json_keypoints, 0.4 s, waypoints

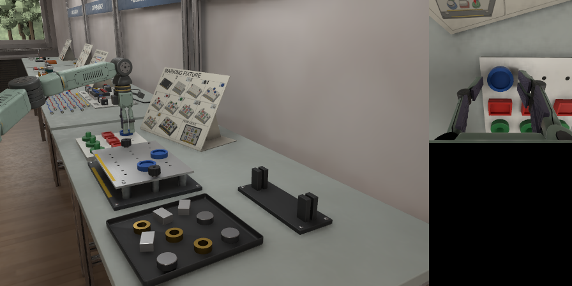R 791 330 908, 0 0 -100, -17 -98 0, 68. Base. Camera 179 -1015 1305, 59 74 -31, 78 -63 0
{"arm": {"points": [791.3, 329.4, 1027.6, 799.0, 373.3, 907.7, 783.6, 286.4, 907.4]}, "base": [0.0, 0.0, 0.000]}

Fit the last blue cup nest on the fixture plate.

{"arm": {"points": [790.5, 329.8, 1016.3, 798.3, 373.6, 896.5, 783.0, 286.7, 896.2]}, "base": [0.1, -0.2, 0.000]}
